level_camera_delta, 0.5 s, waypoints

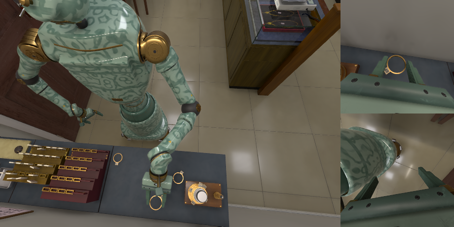R -634 1104 448, 24 97 8, -87 25 -43, 110. L -86 714 -80, -12 64 -76, -99 0 15, 51. Base. Camera 1650, -3 92 40, 100 4 0

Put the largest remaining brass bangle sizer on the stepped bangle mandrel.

R500500500 L609369522501481500494 B500500500
